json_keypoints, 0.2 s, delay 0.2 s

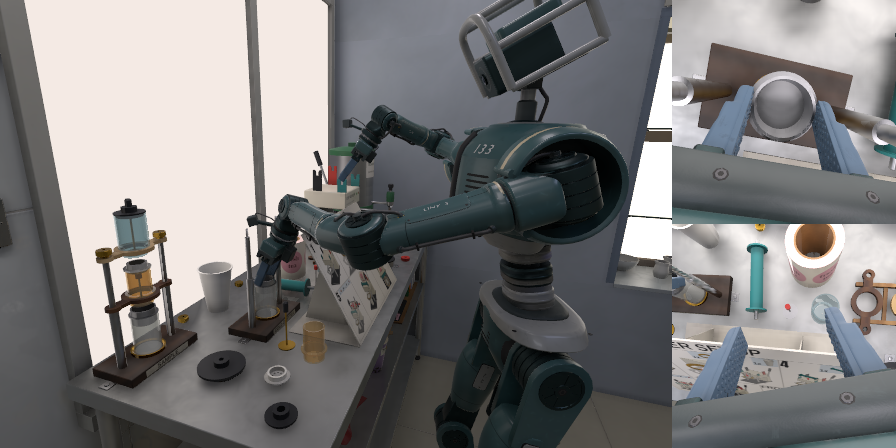R 421 -327 363, 57 0 -82, 1 -100 0, 66. L 605 -65 128, 41 -10 -91, -26 -97 -1, 50. Base. Camera 340 812 508, 9 -96 -26, -100 -9 0
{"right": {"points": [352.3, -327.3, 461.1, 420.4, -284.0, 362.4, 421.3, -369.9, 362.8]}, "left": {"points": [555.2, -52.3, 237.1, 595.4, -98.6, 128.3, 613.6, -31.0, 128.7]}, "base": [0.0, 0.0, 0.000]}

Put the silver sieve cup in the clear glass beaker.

{"right": {"points": [357.3, -335.7, 451.8, 425.0, -293.0, 352.6, 425.2, -378.9, 352.9]}, "left": {"points": [556.0, -52.3, 236.5, 593.5, -106.0, 127.3, 615.7, -23.8, 127.7]}}
